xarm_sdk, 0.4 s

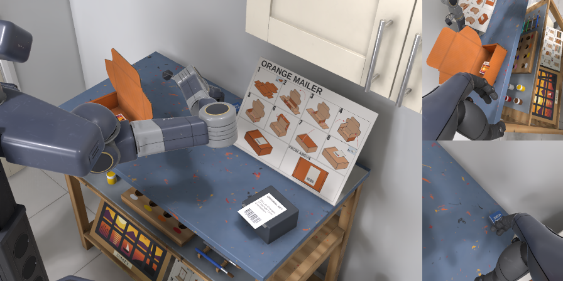R 584 -343 862, -2 -1 -100, 95 -30 -1, 84, tips 15 -3 124, 23 96 125, 6 96 125, -10 40 66, -21 39 59. L 349 210 917, 24 0 -97, -30 95 -8, 40, tips 15 -20 124, 23 -74 125, 6 -75 125, -10 -40 66, -21 -39 60. Base. Camera -778 -728 2039, 71 19 -68, 26 -96 0
right.set_servo_cartesian([583.8, -342.8, 862.4, -179.3, 0.9, 72.6])
right.set_gripper_position(743)
right.move_thumb(15.0, -2.8, 124.3)
right.move_index(23.3, 96.0, 125.4)
right.move_middle(6.5, 96.2, 125.2)
right.move_ring(-9.9, 40.0, 66.0)
right.move_little(-21.1, 39.3, 59.3)
left.set_servo_cartesian([349.4, 210.2, 916.8, -175.5, 13.4, -161.2])
left.set_gripper_position(352)
left.move_thumb(15.1, -19.6, 123.8)
left.move_index(23.3, -74.0, 125.0)
left.move_middle(6.1, -74.5, 124.8)
left.move_ring(-9.9, -39.9, 66.2)
left.move_little(-21.4, -38.9, 59.6)
base.move(0.0, 0.0, 0.0)

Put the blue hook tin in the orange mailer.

right.set_servo_cartesian([658.9, -375.7, 855.8, -179.6, 2.8, 57.0])
right.set_gripper_position(744)
right.move_thumb(15.0, -3.2, 124.3)
right.move_middle(6.5, 96.4, 125.2)
right.move_ring(-10.0, 39.9, 65.9)
right.move_little(-21.4, 39.3, 58.6)
left.set_servo_cartesian([349.3, 210.2, 916.7, -175.4, 13.4, -161.2])
left.set_gripper_position(350)
left.move_thumb(15.1, -19.3, 123.8)
left.move_index(23.9, -73.3, 125.6)
left.move_middle(6.1, -74.6, 124.7)
left.move_ring(-10.0, -40.0, 66.6)
left.move_little(-21.2, -39.0, 59.9)
base.move(0.1, 0.0, 0.0)
